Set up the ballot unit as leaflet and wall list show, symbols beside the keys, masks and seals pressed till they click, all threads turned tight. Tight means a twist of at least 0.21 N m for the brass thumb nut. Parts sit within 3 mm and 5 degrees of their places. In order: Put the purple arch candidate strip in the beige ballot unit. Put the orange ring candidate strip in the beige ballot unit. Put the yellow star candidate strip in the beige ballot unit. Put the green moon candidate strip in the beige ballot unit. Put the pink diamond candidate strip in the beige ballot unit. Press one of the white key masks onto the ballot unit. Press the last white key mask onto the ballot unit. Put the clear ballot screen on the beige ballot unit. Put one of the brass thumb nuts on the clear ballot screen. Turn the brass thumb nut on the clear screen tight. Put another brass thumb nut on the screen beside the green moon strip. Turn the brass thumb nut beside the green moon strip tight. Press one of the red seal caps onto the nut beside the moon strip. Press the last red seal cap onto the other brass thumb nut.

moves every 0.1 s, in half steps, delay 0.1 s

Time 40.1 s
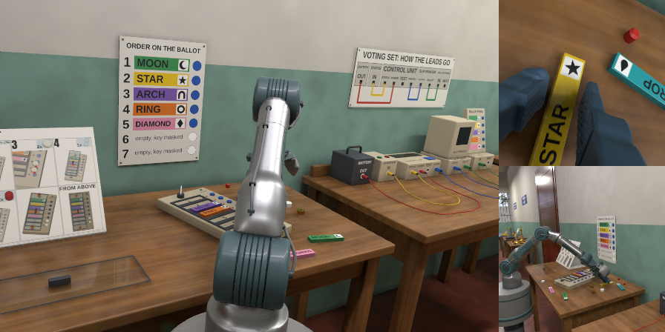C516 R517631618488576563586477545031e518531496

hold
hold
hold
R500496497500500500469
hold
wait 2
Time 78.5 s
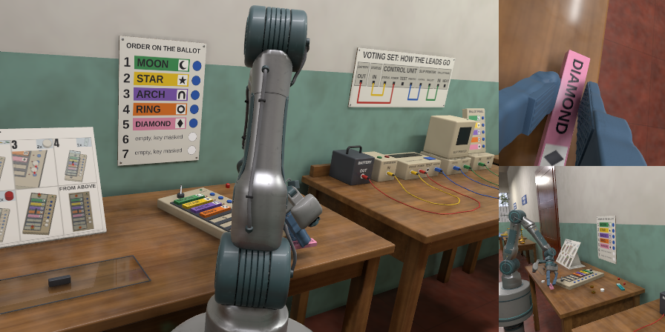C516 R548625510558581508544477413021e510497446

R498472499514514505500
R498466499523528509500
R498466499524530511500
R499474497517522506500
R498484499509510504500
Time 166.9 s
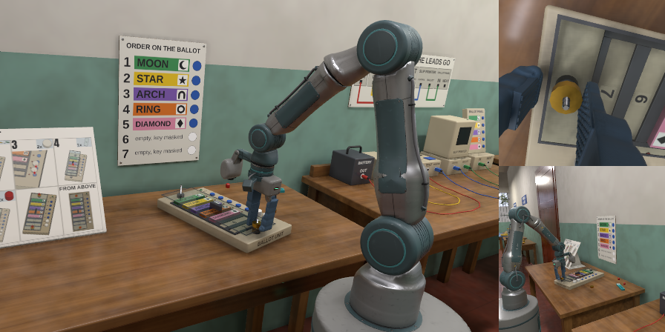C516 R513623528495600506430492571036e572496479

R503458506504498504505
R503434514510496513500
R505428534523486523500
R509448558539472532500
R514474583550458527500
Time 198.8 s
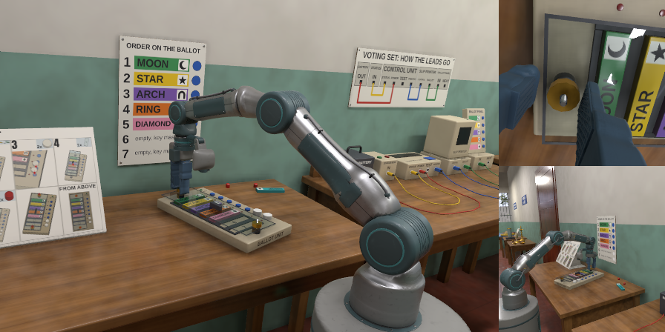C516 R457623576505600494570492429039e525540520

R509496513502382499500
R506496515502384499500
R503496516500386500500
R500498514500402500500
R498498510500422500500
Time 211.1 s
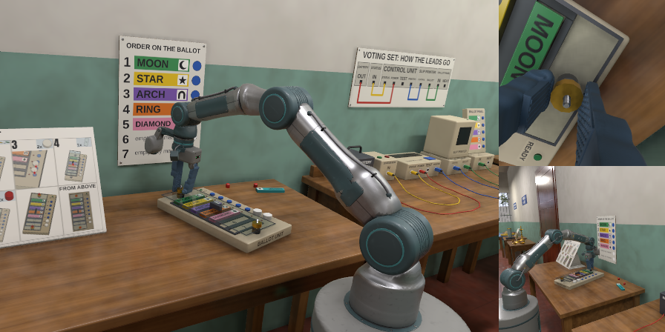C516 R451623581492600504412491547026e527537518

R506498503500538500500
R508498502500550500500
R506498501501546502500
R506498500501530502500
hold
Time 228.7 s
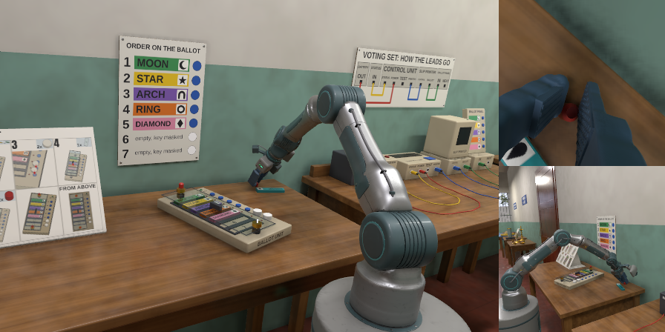C516 R515632651463581545557482580014e565535542

R500462500
R499468498
R499478498
hold
hold
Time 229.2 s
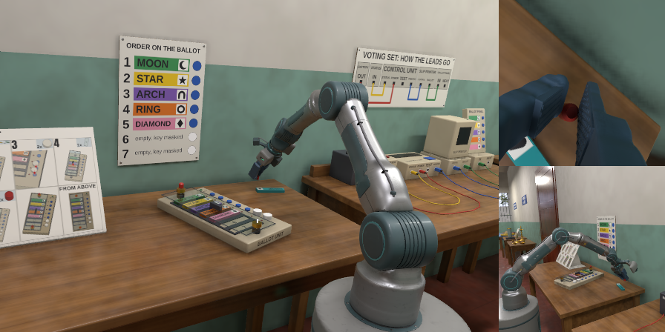C516 R515625652463581545557482580014e566532540

hold
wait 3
R500498496
R497498495
hold
hold
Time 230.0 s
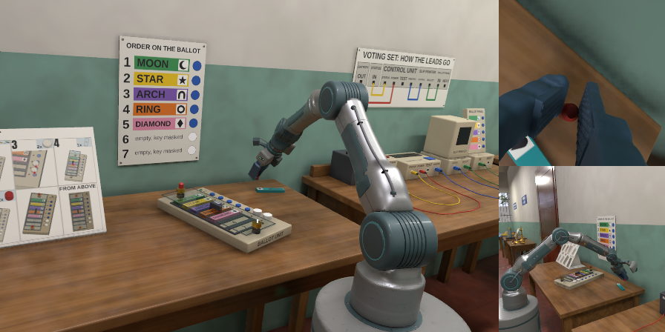C516 R515626651463581545557482580014e566532540

hold
R501484497
R502468492503498501500
R502442465508494498500
R499430430512490496500
R495430397516484492500
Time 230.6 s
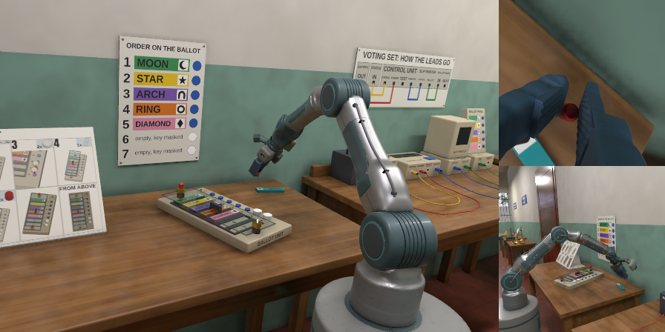C516 R515620649462580546556480581014e566528537

R497446376517476488500
R496462364515470483500
R496472361512466484500
R496480357509464484500
R496484357504462485500
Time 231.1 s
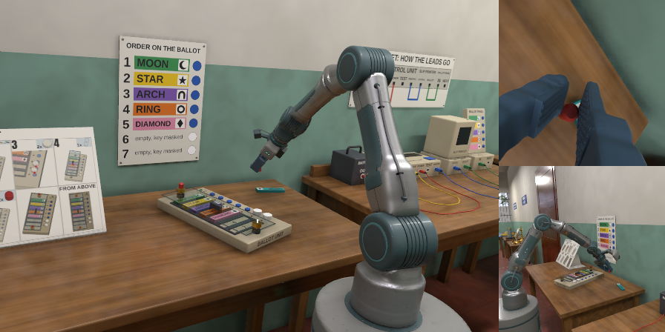C516 R514607616460577549533462586014e572505507

R497486356501460486500
R497490356500458488500
R495492353501454490500
R495490354499454494500
R495492354497452497500
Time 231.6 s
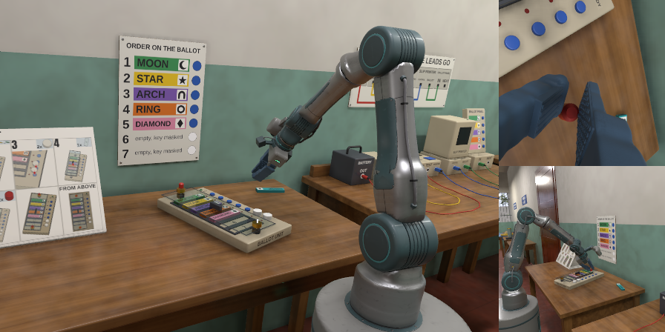C516 R513604580454580537497457590014e579496485

R494494352494450500500
R494496350488446504500
R493498350483446507500
R493506354479450508500
R496516364477458508500
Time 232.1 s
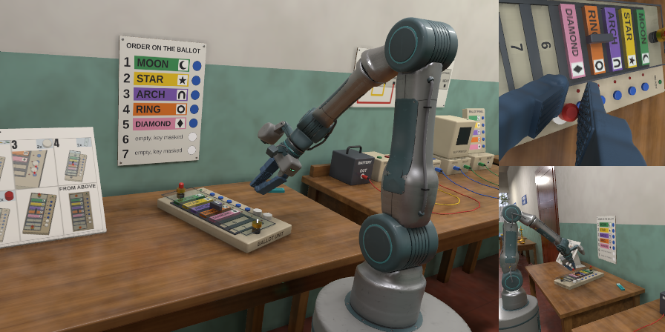C516 R512604547443581513463461584014e585494472

R498530399479470503500
R499540439483482501500
R498536473
R500526489
hold
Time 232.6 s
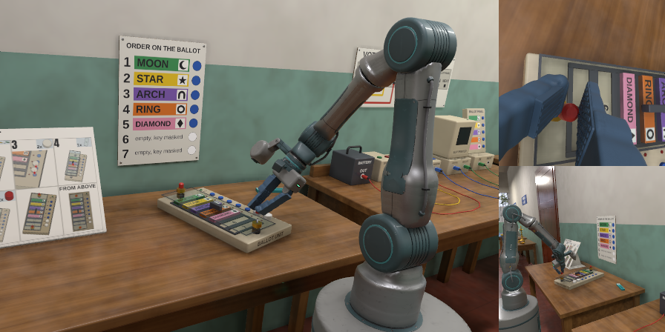C516 R511611526440579488446471579014e584494474

R503502497
hold
hold
hold
R500502500
R500506500501500501500
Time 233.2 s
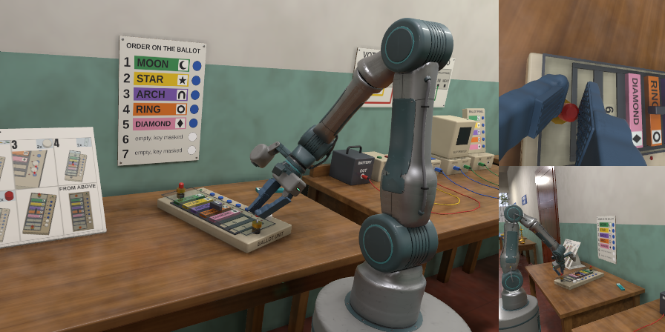C516 R511613525440579488446471579014e584494475

R500510500
R501510499
R501508499
R500506497
hold
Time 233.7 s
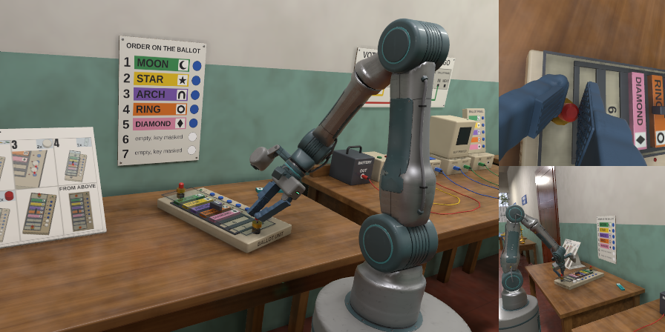C516 R511615525440579488446471579014e582495477

hold
R501498499
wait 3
R501500499
R501504499
R501508499
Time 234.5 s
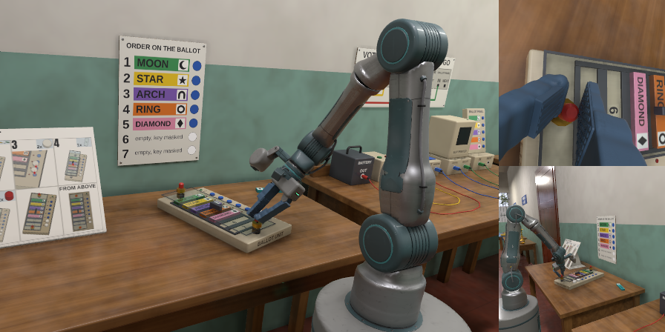C516 R511616525440579488446471579014e582495478

R501510499
R501512499
R500514500
hold
hold
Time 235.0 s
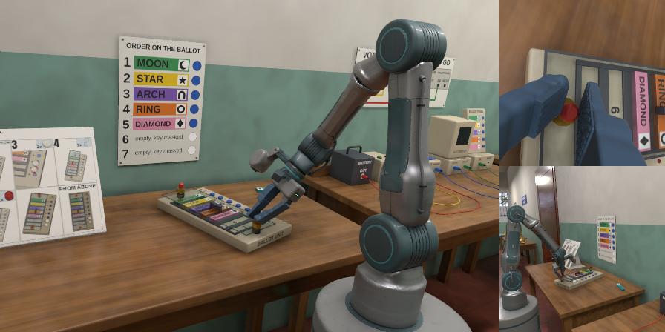C516 R511617525440579488446471579014e581495479

R501510499
R501504499
R501498499
R501494499
hold
R501492499
hold
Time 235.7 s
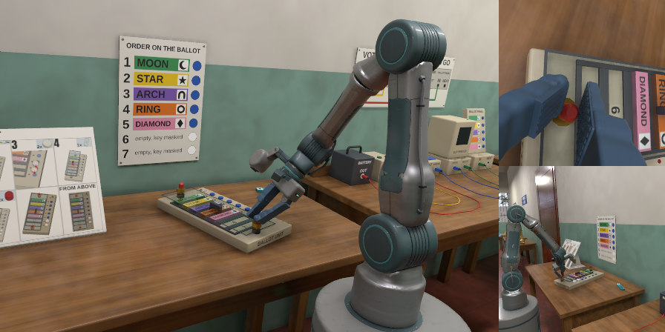C516 R511617525440579488446471579014e582495478

hold
R501496499
R501498499501500501510
R501498499501500501509
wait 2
R501498499
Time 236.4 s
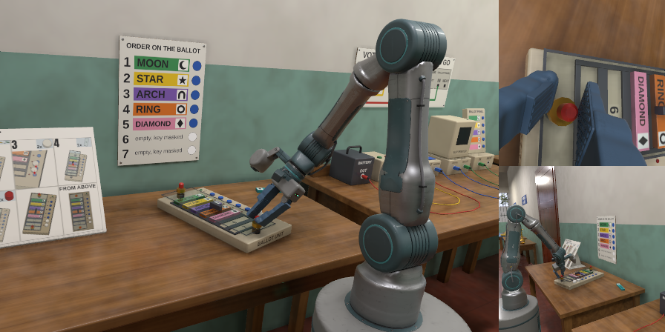C516 R511617526439579489446470579023e582495478

R501496499
R500492500
R501484499
R501474499500500500522
R501444499
R500414500500500503500
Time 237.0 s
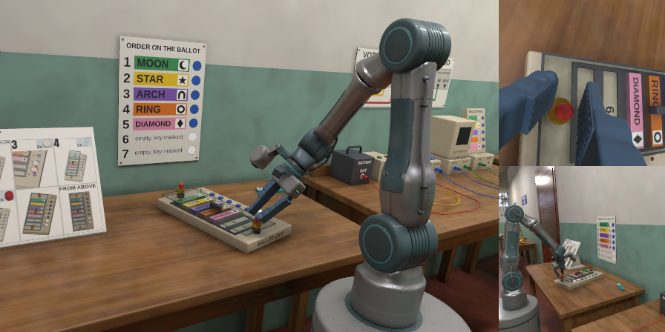C516 R511613525439579488446470579024e583494476

R500388497499500501500
R500384497499500499500
R500404500
R500434500
R500468500
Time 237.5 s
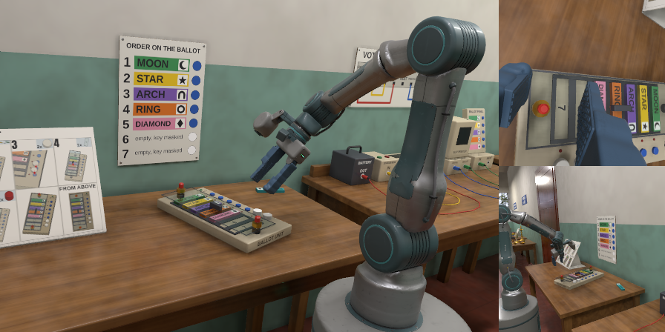C516 R511588525440579488446471579045e592494461

hold
hold
hold
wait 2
R501496499
hold
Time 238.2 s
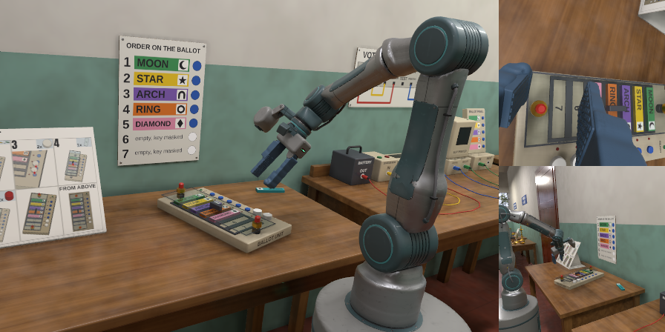C516 R511586526439579488446471579045e593494459

hold
hold
hold
hold
hold
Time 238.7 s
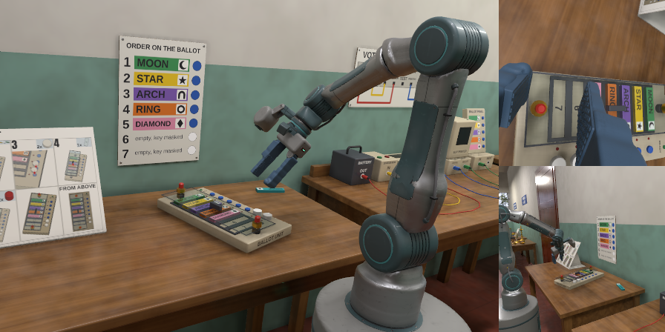C516 R511586526439579488446471579045e593494459

hold
hold
hold
hold
hold
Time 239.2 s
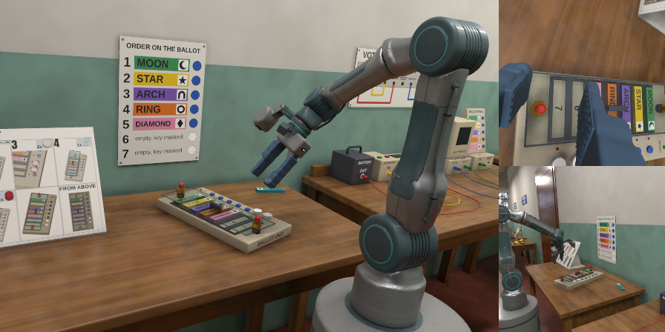C516 R511586526439579488446471579045e593494459

done
